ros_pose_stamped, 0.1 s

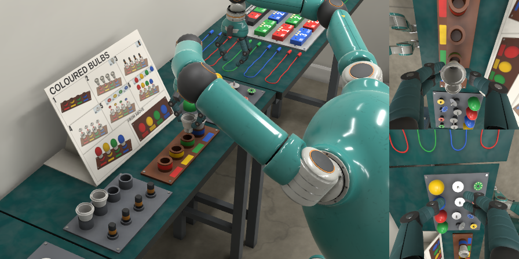R 557 -416 113, 1 0 -100, -100 1 -1, 34, tips 0 -26 145, 12 25 147, -12 25 147. L 534 -53 92, -1 1 -100, 100 -2 -1, 33, tips 0 26 145, 12 -25 146, -12 -25 147. Base. Camera -173 1337 1143, 36 -74 -57, -89 -45 2
right_pose: {position: {x: 0.5570, y: -0.4163, z: 0.1134}, orientation: {x: -0.703, y: 0.711, z: -0.003, w: 0.005}}
right_gripper: {position: 0.0339}
right_thumb: {thumb_x: 0.0000, thumb_y: -0.0261, thumb_z: 0.1451}
right_index: {index_x: 0.0115, index_y: 0.0250, index_z: 0.1465}
right_middle: {middle_x: -0.0115, middle_y: 0.0250, middle_z: 0.1465}
left_pose: {position: {x: 0.5337, y: -0.0528, z: 0.0917}, orientation: {x: -0.714, y: -0.700, z: 0.000, w: 0.004}}
left_gripper: {position: 0.0333}
left_thumb: {thumb_x: 0.0000, thumb_y: 0.0256, thumb_z: 0.1451}
left_index: {index_x: 0.0115, index_y: -0.0247, index_z: 0.1463}
left_middle: {middle_x: -0.0115, middle_y: -0.0249, middle_z: 0.1466}
base: {forward: 0.0000, left: 0.0000, turn_left: 0.000}

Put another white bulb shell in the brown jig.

right_pose: {position: {x: 0.5570, y: -0.4164, z: 0.1133}, orientation: {x: -0.703, y: 0.711, z: -0.003, w: 0.005}}
right_gripper: {position: 0.0345}
right_thumb: {thumb_x: 0.0000, thumb_y: -0.0264, thumb_z: 0.1452}
right_index: {index_x: 0.0115, index_y: 0.0254, index_z: 0.1466}
right_middle: {middle_x: -0.0115, middle_y: 0.0254, middle_z: 0.1466}
left_pose: {position: {x: 0.5342, y: -0.0527, z: 0.0884}, orientation: {x: -0.714, y: -0.700, z: 0.002, w: 0.005}}
left_gripper: {position: 0.0183}
left_thumb: {thumb_x: 0.0000, thumb_y: 0.0142, thumb_z: 0.1418}
left_index: {index_x: 0.0115, index_y: -0.0174, index_z: 0.1442}
left_middle: {middle_x: -0.0115, middle_y: -0.0156, middle_z: 0.1440}
